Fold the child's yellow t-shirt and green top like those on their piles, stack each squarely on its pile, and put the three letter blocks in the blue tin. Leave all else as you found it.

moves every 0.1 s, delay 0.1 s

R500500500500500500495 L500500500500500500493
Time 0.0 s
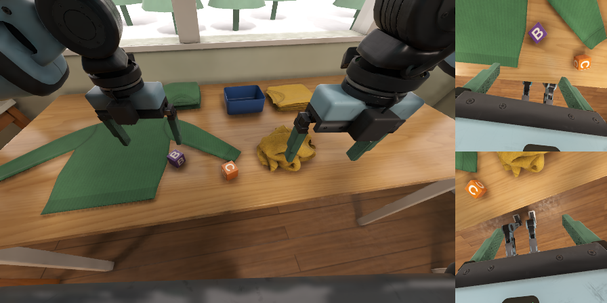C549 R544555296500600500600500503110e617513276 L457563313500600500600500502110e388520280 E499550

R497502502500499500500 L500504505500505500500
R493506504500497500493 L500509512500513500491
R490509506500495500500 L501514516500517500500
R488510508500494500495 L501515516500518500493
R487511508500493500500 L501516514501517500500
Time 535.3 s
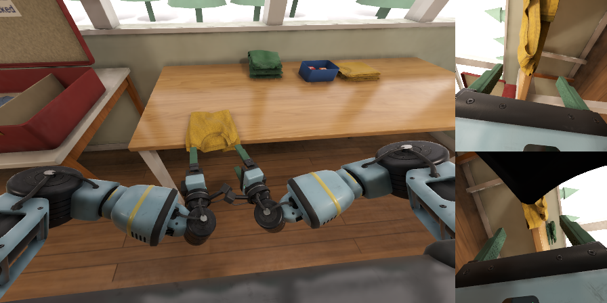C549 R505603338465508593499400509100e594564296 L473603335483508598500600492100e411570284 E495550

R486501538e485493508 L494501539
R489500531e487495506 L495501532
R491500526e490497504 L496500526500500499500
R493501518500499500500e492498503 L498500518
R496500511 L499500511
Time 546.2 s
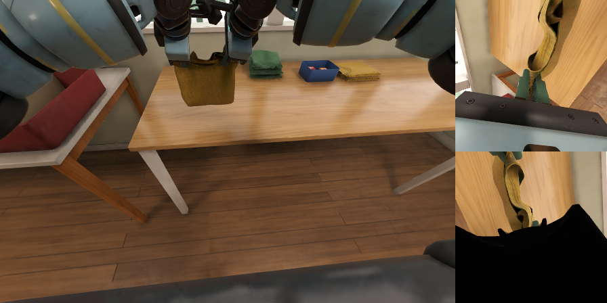C549 R497542371469574560496436577007e580508298 L470542369488576564504565424008e416522290 E495550

R503497468497504500500 L502497469499504500500
R502497470497505500500 L502497472498505500500
R502498472497506499500 L504497476498506500500
R502498475497506500500 L504498482498506500500
R502498477497506500500 L504498487498506500500
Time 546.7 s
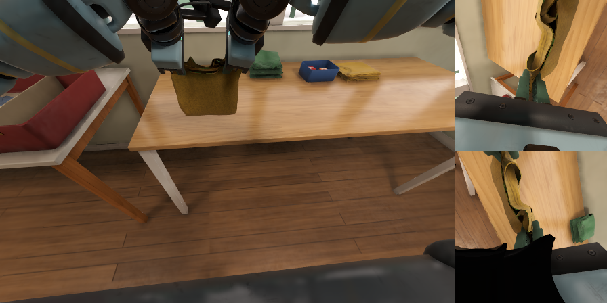C549 R498540355475576559503439579007e585503294 L472540355494577563496563422008e409522287 E495550

R503498479496507500500 L505498493498507500500
R502499481495508500500 L506498497498508500500
R502498482495510501500e496498500 L506499499496510501500
R502498482494512502500e495499501 L506499500494512502500
R502499483493514502500 L507499499494514502500
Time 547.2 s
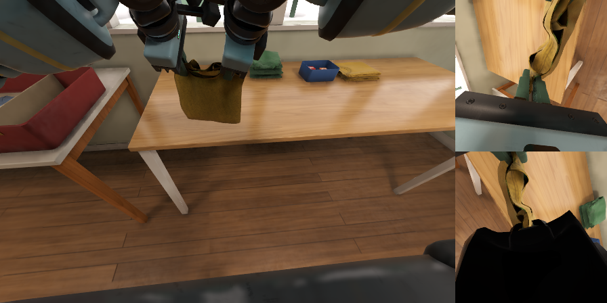C549 R500539344484581556518446582007e584500293 L475540352503581558482558420008e408522287 E495550

R502499484493516502500 L507499499493515502500
R502499485493517503500e491502503 L507499499493516502500e504496501
R502499487492517503500e491506505 L508499499493517503500
R502500489492517503500 L508499499494518503500
R502500491493517503500 L508499499495518502500
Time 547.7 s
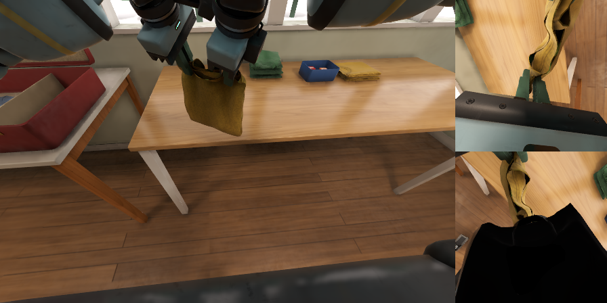C549 R501539337495587549544458580007e580500294 L478539352514588545457547423008e410520288 E495550

R501500493494517504500 L508500500497517501500
R501500496494516504500 L509500501498516501500
R501500498494516504500 L510500501499515501500
R500501499495516504500 L510500502500515501500
R500501499496515505500 L510501503500516500500
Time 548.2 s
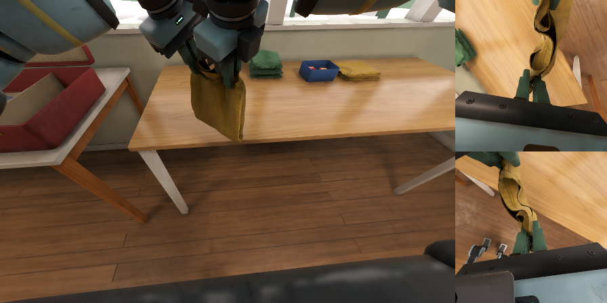C549 R501539334503592538572472564007e575500295 L484539352525590534432542440008e415522290 E495550

R500501499496515506500e499498499 L511500504499516500500
R500500500496516506500 L512500505499516501500
R500500499497516506500 L512500506500516501500
R500500499497516507500 L513501507500516501500
R499500500497516507500 L513500508500516501500
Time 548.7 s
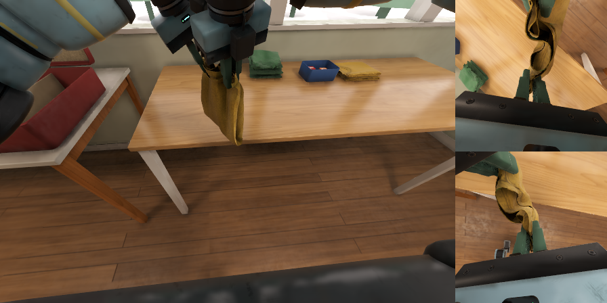C549 R501539334502595532588483544007e574499295 L490539355533591525418541460008e421522291 E495550

R499500500498517507500 L514500508500516501500
R499501500498517507500 L514500509500516501500
R499500500498516508500 L514500509500516502500
R499500500498515508500 L514501508500515501500
R500500500499510505500 L509501505500509501500
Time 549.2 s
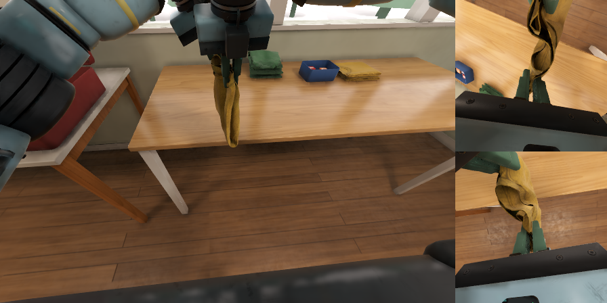C549 R501539334497596527599499512007e575501295 L498539360537592512408538490008e440519292 E495550

hold
L499499501501500500500
hold
L500500500
hold
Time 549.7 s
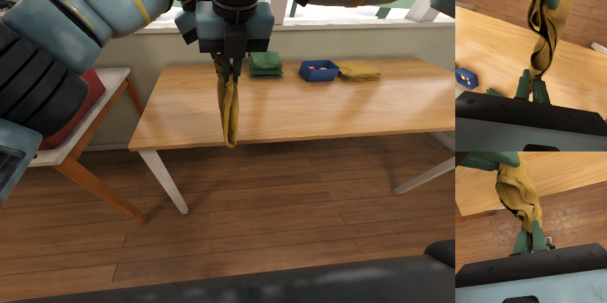C549 R501539334497596527600501508007e575501295 L499539360537592512408538492008e442518292 E495550

hold
hold
hold
hold
hold
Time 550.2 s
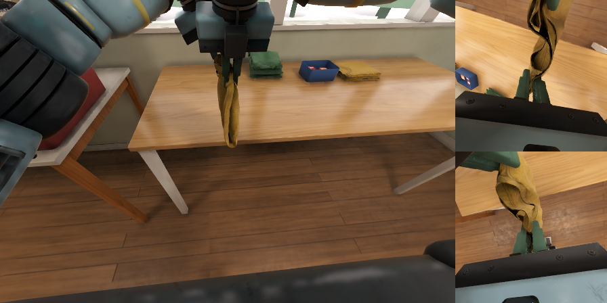C549 R501539334497596527600501509007e575501295 L499539360537592512408538492008e442518292 E495550

hold
hold
hold
hold
hold
